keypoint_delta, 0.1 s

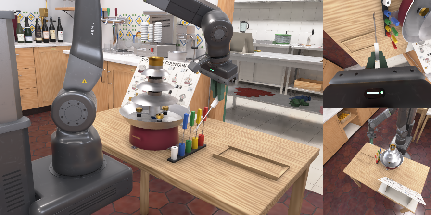R 185 217 882, 17 91 38, -63 -20 75, 11. Base. Camera 1219, 1 29 96, 100 -3 0

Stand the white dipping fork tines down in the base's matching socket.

R449497476515482533528485516 B500500500
